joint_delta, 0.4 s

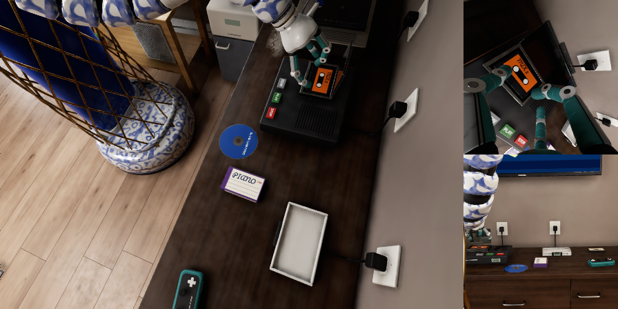R joints -17 9 -5 20 -22 -23 79, 883 46 142, 67 1 -74, 39 -86 33, 69, tips 0 -59 146, -7 -4 132, -52 30 147. Torso joints 594. Camera 885 -459 656, -25 33 -91, 93 35 -13

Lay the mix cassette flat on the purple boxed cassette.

R500517501465477525557500t500500500i500500500m501500500
